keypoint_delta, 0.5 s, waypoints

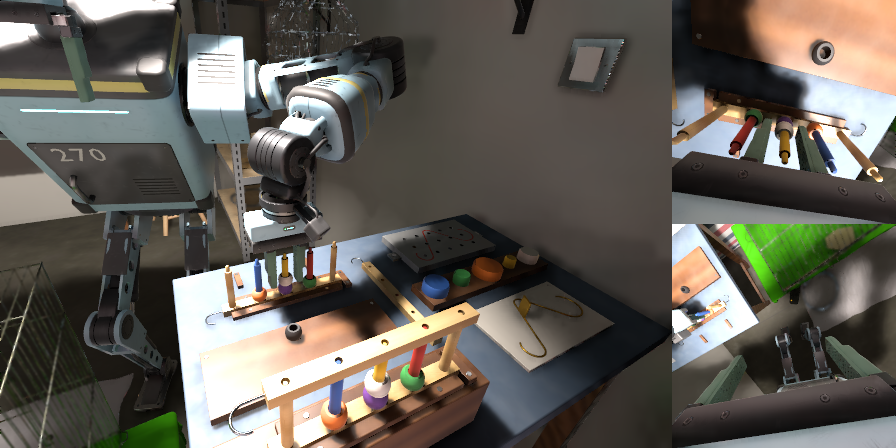R -381 72 442, 0 100 0, -98 0 -18, 110. L -67 349 438, 0 100 0, -89 0 -45, 34. Base. Camera 1153, 3 48 87, 100 -5 0

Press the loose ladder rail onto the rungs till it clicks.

L526472468 B500500500
